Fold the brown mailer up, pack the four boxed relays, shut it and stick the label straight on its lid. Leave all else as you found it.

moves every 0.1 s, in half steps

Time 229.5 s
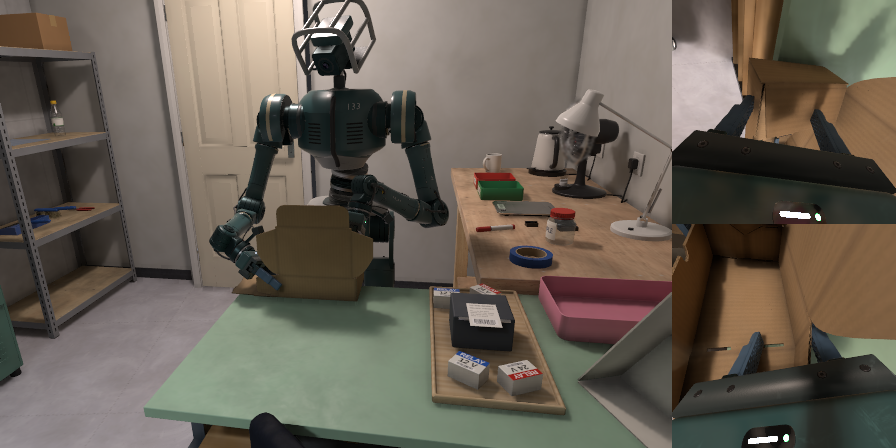C518 R462635529578552466483465408061e424607622 L504625541477590462486458410076e574609600

L483540507532496480500
L493540507527500484511
L503530515516508491500
L510516518506516498523
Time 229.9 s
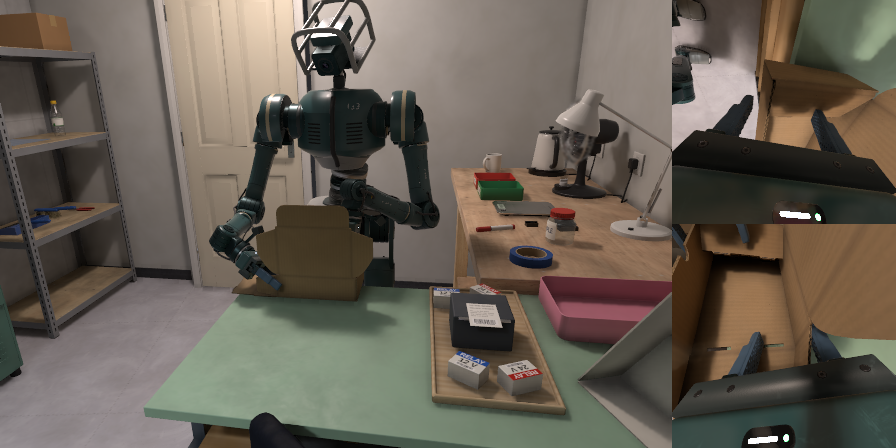C518 R462635529578552466483465408061e424607622 L503630544486596476480473406086e566609595

L512510518503520501500
L515508511502528499506e538492498
L520508501501544497500e549484483
L523506491499560498500
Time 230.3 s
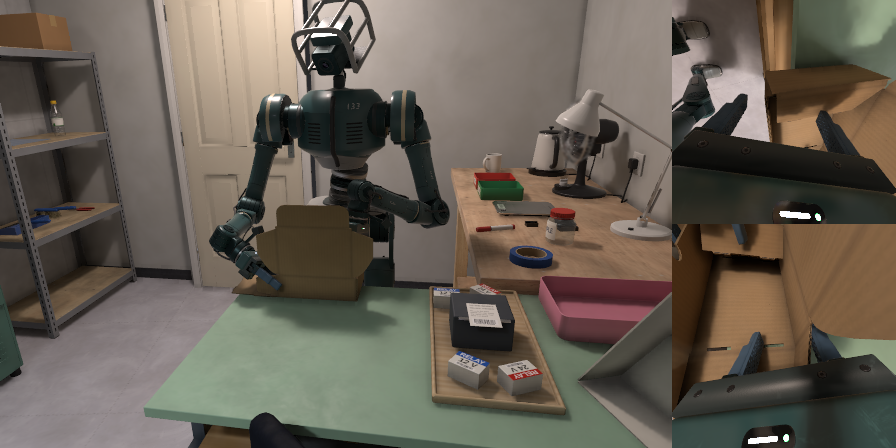C518 R462635529578552466484464408061e424607622 L506631545481596479456473414097e574607594

L521504485499566498500
L522504482499566496500
L522504482499564496500
L519502482498564497493
